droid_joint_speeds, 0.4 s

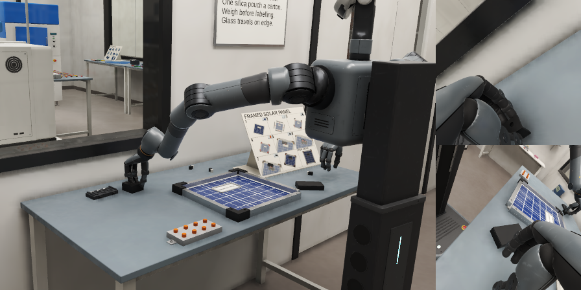R joints 71 90 -121 98 -25 45 54, 393 -323 75, 0 0 -100, -9 100 0, 39, tips 17 19 124, 26 75 125, 6 74 125, -13 40 66. L joints 58 60 -95 64 50 -25 73, 690 440 34, 0 0 -100, -95 -31 0, 21, tips 17 -24 124, 25 -62 125, 6 -62 125, -13 -40 66. Torso joints 728. Base. Camera -882 1161 620, 80 -55 -24, -56 -83 4

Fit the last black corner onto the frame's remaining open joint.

[0.00, 0.00, 0.00, 0.00, 0.00, 0.00, 0.00, 0.59, 0.000, 0.000, 0.000, 0.000, 0.000, 0.000, 0.000, 0.000, 0.000, 0.000, 0.000, 0.000, 0.00, 0.00, 0.00, 0.00, 0.00, 0.00, 0.00, 0.97, 0.004, -0.040, -0.011, -0.003, 0.020, -0.005, 0.000, 0.007, -0.006, 0.000, 0.002, -0.006, 0.000, 0.000, 0.000, 0.000]
